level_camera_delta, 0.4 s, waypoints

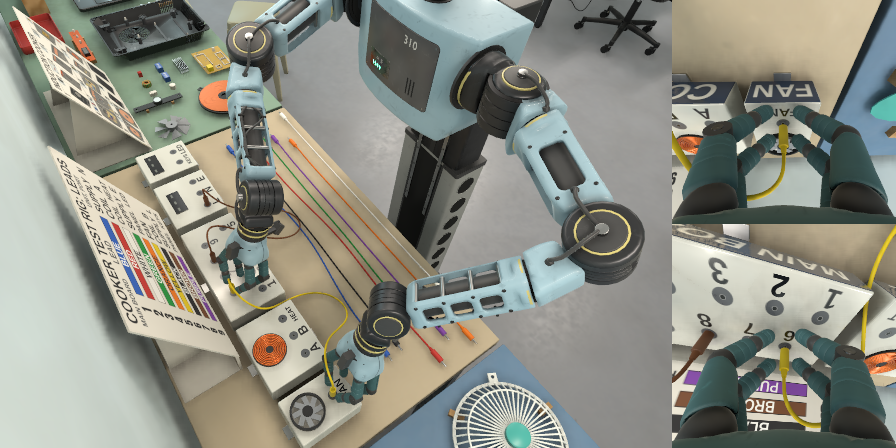R -170 836 475, -26 93 -25, 75 3 -66, 20, tips 19 -17 131, 19 19 132, -19 17 131, -19 -17 131. L 46 836 262, -28 94 -22, 56 -3 -83, 20, tips 18 17 131, 19 -19 131, -19 -17 131, -19 17 131. Base. Camera 912, 3 80 60, 100 -4 0

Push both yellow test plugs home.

R499488498502500493498t500500500i500498499m500499500r500499500 L497487499505500497499t500500500i500502500m500500500r500500500 B500500500
